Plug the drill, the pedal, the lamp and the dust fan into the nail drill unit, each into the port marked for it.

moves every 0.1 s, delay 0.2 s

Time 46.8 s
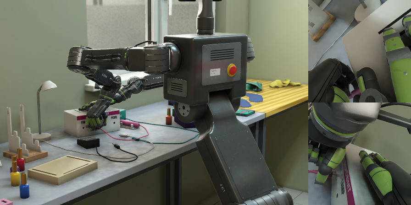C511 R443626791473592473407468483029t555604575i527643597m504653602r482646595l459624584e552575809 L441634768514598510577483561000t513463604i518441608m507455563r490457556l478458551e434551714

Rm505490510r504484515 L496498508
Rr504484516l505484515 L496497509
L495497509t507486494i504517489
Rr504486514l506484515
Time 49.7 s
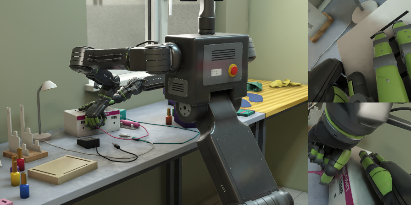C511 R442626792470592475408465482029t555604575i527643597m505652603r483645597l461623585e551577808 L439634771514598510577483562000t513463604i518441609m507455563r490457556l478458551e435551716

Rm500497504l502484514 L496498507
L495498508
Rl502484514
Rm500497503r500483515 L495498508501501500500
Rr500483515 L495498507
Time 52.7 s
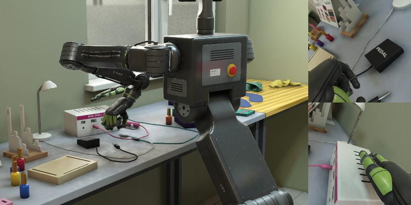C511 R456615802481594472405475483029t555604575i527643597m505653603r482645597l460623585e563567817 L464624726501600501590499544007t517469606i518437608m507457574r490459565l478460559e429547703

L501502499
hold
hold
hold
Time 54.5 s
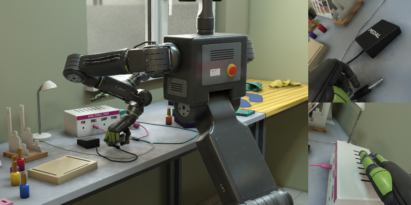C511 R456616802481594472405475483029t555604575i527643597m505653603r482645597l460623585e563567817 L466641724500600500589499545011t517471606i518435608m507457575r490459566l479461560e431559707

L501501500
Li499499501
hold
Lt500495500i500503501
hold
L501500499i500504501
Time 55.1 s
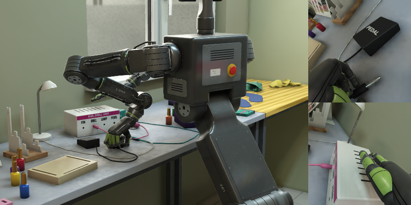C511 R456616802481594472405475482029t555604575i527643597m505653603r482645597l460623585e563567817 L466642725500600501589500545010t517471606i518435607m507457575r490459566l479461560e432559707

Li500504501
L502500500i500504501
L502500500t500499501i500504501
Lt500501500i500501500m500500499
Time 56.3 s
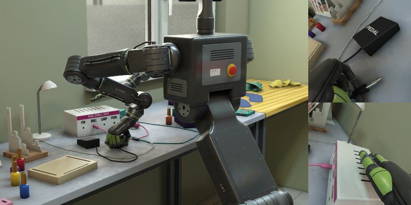C511 R456616802481594472405475483029t555604575i527643597m505653603r482645597l460623585e563567817 L466642725500600501589499545001t518465606i519441607m507456569r490460562l479461555e431559707

L501498500m500500497r500499497l500499498
R501498499 L501493500
L501485500
R502502499 L501475502t501493497m500499498r500499498l500499499
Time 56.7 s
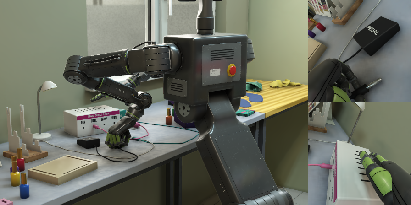C511 R456616802481594472405475482029t555604575i527643597m505653603r482645597l460623585e563567817 L466642724500600501589499545001t517465606i518441607m507456566r490460559l479460553e431559707

R502508499 L501468506501499498500
R501510499 L502465512502498496500
R501508499 L504467519503497495500r499499499l500499499
R501507500 L506474527503496494500
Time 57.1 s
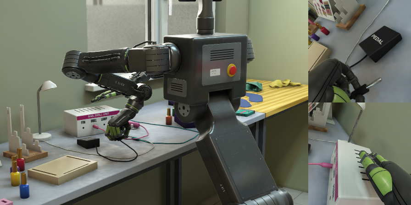C511 R457618802481594472405476482029t555604575i527643597m505653603r482645597l460623585e563569817 L466630727502600502589497546002t517465606i518441607m507455563r490458556l478459552e430550704

R501507500 L507482534503497494500
R501507499 L507490538503497494500
R502507498 L507496539504497494500
R503507497 L508500540504497494500
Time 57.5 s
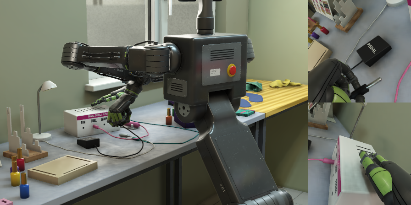C511 R456621802481594472405475482029t555604575i527643597m505653603r482645597l460623585e562570816 L468621738510599506586488550002t517465606i518441607m507455563r490458556l478458551e430545706

R504508495 L508504538504497494500
R505511494r500499502l500499501 L507510536504497494500
R505513493500499499500l500499501 L506516533504497495500
R506515492m500499502 L504522523503497496500
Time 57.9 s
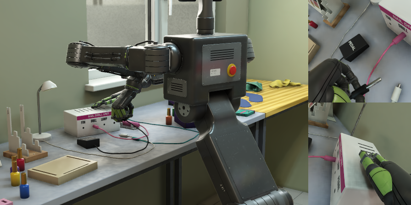C511 R457625801479594472405474483030t555604575i527643597m505654601r482647594l460625583e563573816 L471621757520597513581476553002t517465606i518441607m507455563r490458556l478458551e434548715

R506517490m500497503r502494507l501496505 L502523513503498496500e504512505
R507518489m500497504l502495506 L501519505
R507518489i499500500r503491510 L500513501
R507518490m502495506r503492510 L500506499
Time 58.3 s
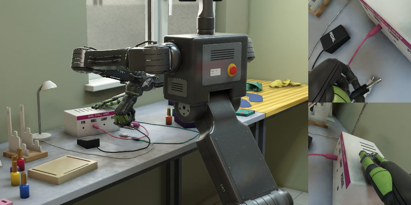C511 R457627801476593473406471484032t555604575i527643597m504657597r481651590l458628578e565574816 L473630767525595517578470555002t517465606i518441607m507455563r490458556l478458551e436552718

Rm502494508l503493510
Rm502493509r504490512l503491511
R507515491i500499502m503492509r504489513l504491512 L500499499
Rm503491510r505488514l504490513 L500499501
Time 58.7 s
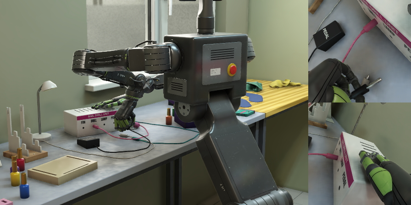C511 R457628800474593473406469484033t555604575i527644596m503658595r480651588l458629576e566576815 L473634767525595518578469555002t517465606i518441607m507455563r490458556l478458551e437554719

Rm503491510r505488514l504489513 L496499506500499500500
Ri500500501m503491510r505488515l504489513 L493499511
Rm503489512r505487515l505488514 L491499515501499500500
Ri500500499m503490511r505487515l505488514 L490499516
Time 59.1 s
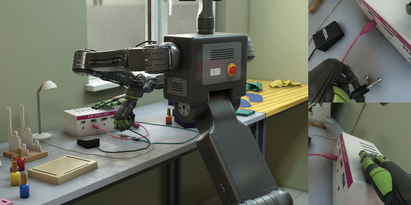C511 R457627800473593473406469485032t555604575i527644597m503657597r481650590l458627578e566575815 L472634768525595518577469555002t517465606i518441607m507455563r490458556l478458551e437554719

Rr505485516l505488514 L490499514501499500500
Ri500501499m503490511r505485516l505487514 L492499512
Rm503490511r505484517l505486514 L494499510500499501500
Ri500503496m503489511r506483517l505485515 L495499507
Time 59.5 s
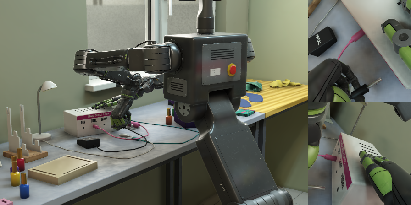C511 R457627800473592474406468485030t555604575i527642599m504655599r481648593l459626581e566575815 L468634775525595519577468556002t517465606i518441607m507455563r490458556l478458551e438554721

Ri500503496m502489511r506482518 L496499505
L497499504501500500500
Rr505482517l504485514 L498499503
Rr504483515 L498499502
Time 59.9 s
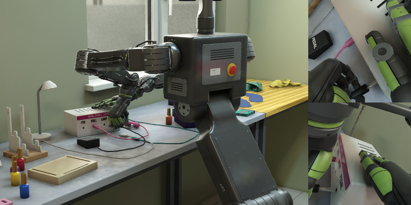C511 R456626800472592474407467485030t555604575i527643597m505653602r483647596l460624583e566575816 L465634779524595519576469557002t517465606i518441607m507455563r490458556l478458551e439554723

hold
Rr504483515l503486513
Rm500492508
Rm500493507r503484515l502486512
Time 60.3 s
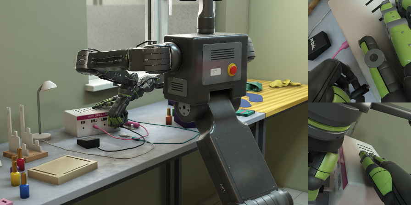C511 R457626800471592474407467485029t555604575i527644596m506652604r483645598l462622586e566575816 L464633780524595520576469556002t518465606i518441607m507455563r490458556l478458551e439554723

Rl501487512
Rm499494506r502484514
Rm499495506r502485513l501487511
Rm499495505l501487511 L499499501
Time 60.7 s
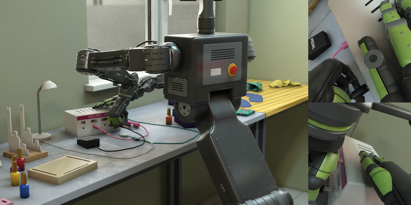C511 R457626800471592475407466484029t555604575i527645596m506651604r484644598l462622586e566575816 L465633780524595520576469557002t518465606i518441607m507455563r490458556l478458551e439554723

Rm499495505r502485513l500487511 L498499503t501489495i502511494
Rl500488510 L495499506t502485493i503515491
Rm498496504 L494499508t503485492
Rr502486513 L493499509i503516490
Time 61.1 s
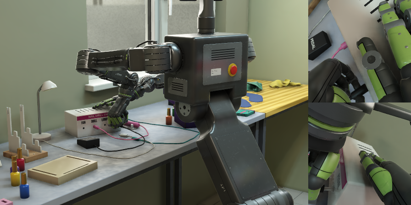C511 R457626800471592475407466484029t555604575i527645596m505651604r483644598l461622587e566575816 L465633780524595520576469557002t517465605i518441607m507455563r490458556l478458551e440554723

Rm499497503l500489510 L494499509i503516490r500499500
L493499510
Rl501489510 L492499511t504486493
L491499512t504485492i503516491
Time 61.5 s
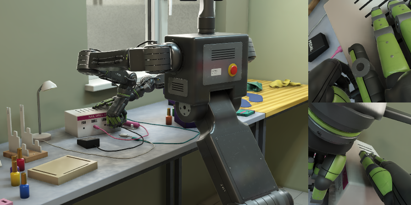C511 R457626800471592475407467484030t555604575i527645596m504652603r482645598l460622586e566575815 L463634782525595519576469557001t516464605i519441607m507455563r490457556l478458551e440555724

Rm500497503 L490499512
L489499512
Rm501497504r505484514l504488511 L489499512
Rm502497504 L489498511
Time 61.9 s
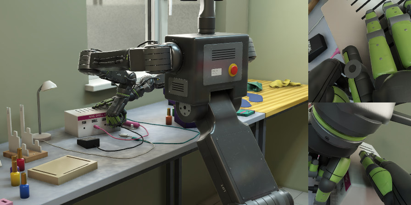C511 R457626800472593475407467484030t555604575i527645596m503653603r481646597l458623585e565575815 L462634784525595519576469557001t514464605i519441607m507455563r490457556l478458551e441555725

Rr506483515l505488512 L490498510
Rm502496504
Rr507483516l506487513 L490499509
Rm502496504
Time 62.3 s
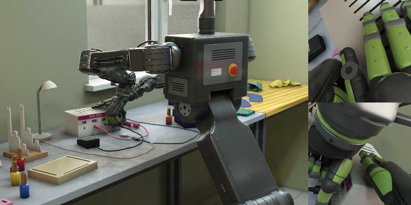C511 R457626800472593474407468484031t555604575i527645596m503654602r480646596l458624584e565575815 L462634785525595519576469557001t512465605i519442607m507455563r490457556l478458551e442555726

Rm503496504r507482517l506486513
Rr507481517l506485514
R509522490r507481518l507485514 Lt507481489i503517488
R510524490r507480518 Li503518488
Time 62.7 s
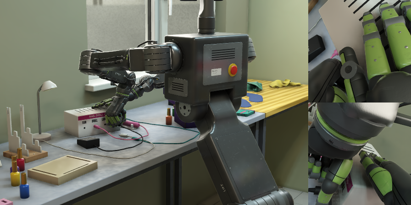C511 R457626800473593474407468484031t555604575i527645596m504654601r481647595l458624583e565575815 L462634785525595519576469557001t512465605i519442607m507455563r490457556l478458551e442555726

R510525489r507480518l507485514
R509526488l506484515 Lt508480489
R509527488r507479518l506484515 L491498507
R510528488m501496505r507478519l506483515
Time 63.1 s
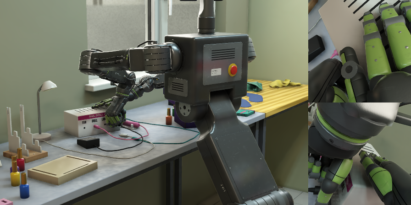C511 R456626801472593475407467485031t555604575i527645596m505654601r482647595l460624584e565576815 L461634786525595519576469557001t512465605i518442607m507455563r490457556l478458551e442555726

R510528488 L490499507
R510528488m501495505 L490499508
Rm501495505r506477520l506482516
hold
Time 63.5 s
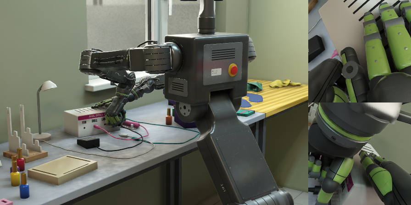C511 R456627801471592475407466485031t555604575i527645596m505654601r482647595l460624583e565576815 L461634786525595519576469557001t512465605i518442607m507455563r490457556l478458551e442555726

Rr506476520l507481516
R511528487
Rm501495506l507481517
Rr506475520l507480517
Rm500495506 L490498508
Rr506475521
Rr507475521 L489498508
Rm501496505r507474521l507479517
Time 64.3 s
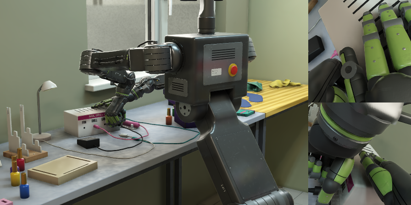C511 R456627801470592475407466485030t555604575i527645596m504653602r482646596l460624584e565576815 L461634786525595519576469557001t512464605i518442607m507455563r490457556l478458551e442555726

Rm501496504 L490499508
Rm501494505
Rm501493506
Rm501496504r507473521l508479517
Rm501495505l508478517
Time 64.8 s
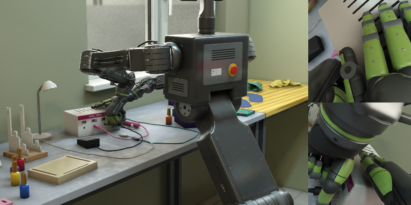C511 R456627801470592475407466485030t555604575i527645596m504653602r482646596l459624584e565576815 L461634786525595519576469557001t512464605i518442607m507455563r490457556l478458551e442555727

Rr507473521 L489498508
hold
Rm500497504r507473521 L489498509
Rl508479517
L488499509
hold
L489498509
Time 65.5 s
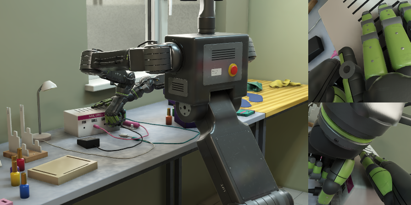C511 R455626801470592475407466485030t555604575i527645596m504653603r482645597l460623585e565576815 L461634787525595519576469557001t511464605i518442607m507455563r490457556l478458551e442555727

hold
Rm501497504r508473521
hold
Rm501497503l509478517 L488498509
Rm501494506 L488498510
Rm501494505 L488498510
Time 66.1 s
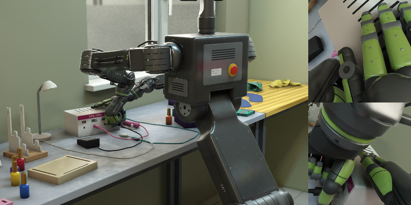C511 R455626801470592475407466485030t555604575i527645596m504653603r482645597l459623585e565576815 L461634787525595519576469557001t511464605i518442607m507455563r490457556l478458551e442555727

Rm501497502
hold
Rm501497503
Rm501496504r509473521 L488498509
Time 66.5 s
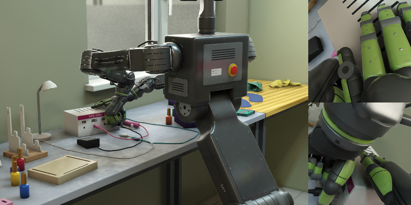C511 R455626801470592475407466486030t555604575i527645596m504653602r482645597l460623585e565576815 L461634787525595519576469557001t511464605i518442607m507455563r490457556l478458551e443555727

Rm501496505
L488499509
Rl510478517 L487499510
Rm501498503 L487498510
L487498510
hold
Rm501498502 L487498510
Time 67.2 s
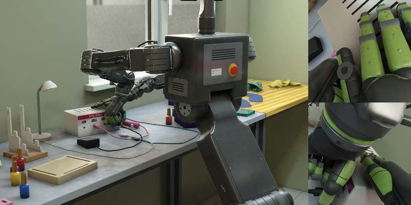C511 R455626801470592475407466486030t555604575i527645596m504653602r482645597l460623585e565576815 L460634788525595519576469557001t510464605i518442607m507455563r490457556l478458551e443555727

hold
hold
L488498510501499501500
Rr510472521 L489498510501498501500
L489497510501498500500
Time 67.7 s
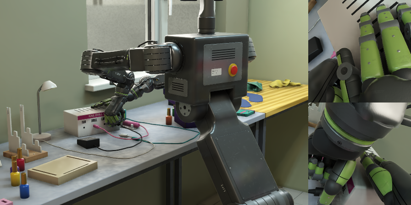C511 R455626802470592475407466486030t555604575i527645596m504653602r482645597l460623585e565576815 L460634788525595519576469557001t510464605i518442607m507455563r490457556l478458551e443555727

Rm501498502 L490497511501497500500
L490496511
L490496510501499501500
Rl511478517 L490496510501499501500
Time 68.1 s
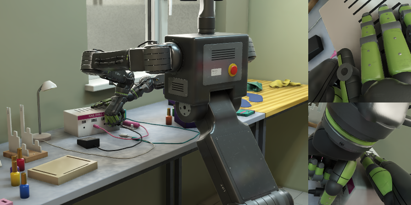C511 R455626802470592475407466486030t555604575i527645596m504653602r482645597l460623585e565576815 L460634788524595520574469560000t510464605i518442608m507455563r490457556l478458551e443556728

L492497508
Rm500498501l510478517
hold
L494497505
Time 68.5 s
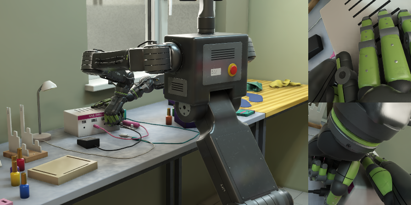C511 R455626802470592475407466486030t555604575i527645596m505653602r483645597l461623585e565576815 L459633790522595522573469561000t512464605i519442608m507455563r490457556l478458551e443555728

R511529485m499497503l509478517 L496497503
R509529487m499498503 L498497500
R509529488 L499497498
R508529489m498498503r506473521 L500497497
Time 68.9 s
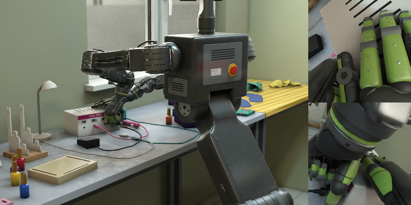C511 R455626802470592475407466486030t555604575i527645596m506652602r484645597l462623585e565576815 L460633789522595522573469561000t512464605i519442608m507455563r490457556l478458551e443555728

Rm496499502r505474520 L500497497
Rm495499501l505479516
Rm495500500l502480515 L500498499
Rm495500500r503475519l501480515
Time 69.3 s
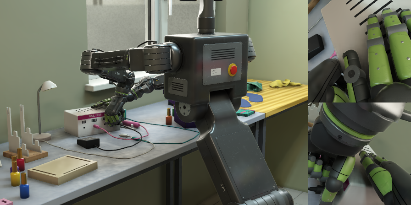C511 R455627803468592475408464485030t555604575i527645596m507652603r488644598l466622586e565577814 L460633788523595522573469561000t513464605i519442608m507455563r490457556l478458551e443555727

hold
Rm497500500r502476519l500481515
Rr501476519l501481515
Rm499500500r501477518l501482514
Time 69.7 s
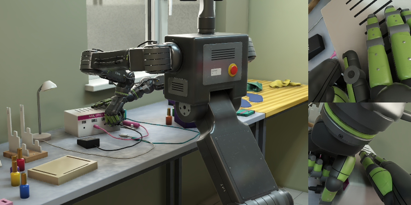C511 R455627802468592476408464485030t555604575i527645596m502653602r487644599l465622586e565577814 L460633788523595521573469561000t513464605i519442608m507455563r490457556l478458551e443555727

Rr500477518l500482514
Rr500477518l499482514 L499498500
Rm501500500r499477518 L500498500
Rr499478518l498483514 L500498500
Rm502500500r498478518l498483513
Rl497483513
Rr498478518
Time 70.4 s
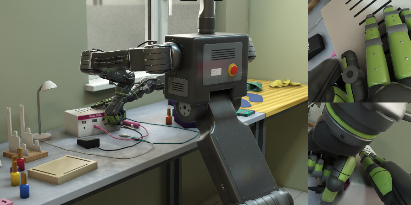C511 R455627802468592476408464484030t555604575i527645596m503653602r485644599l463622586e565577814 L460633788523595521573469561000t513464605i519442608m507455563r490457556l478458551e442555727

Rl498483513
Rr499478517l498484513 L499500500500500500500
hold
Rr499479517
hold
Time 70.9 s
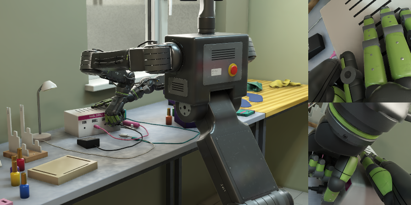C511 R455627801468592476408464483030t555604575i527645596m504653602r483644598l460622586e565577814 L460633788523595522573468561000t513464605i519442608m507455563r490457556l478458551e442555727

L499500500500500500500t506481489i504519487
hold
Rl499484513
hold
Rl498485513 Lt505482489i504518487
R507525494 Lt503491496i502510495
R507520495r499479518 Lt500501500i500501500
R506512497 Lt500502501i499498500
R505505498r500480517 Lt500504500i499496499
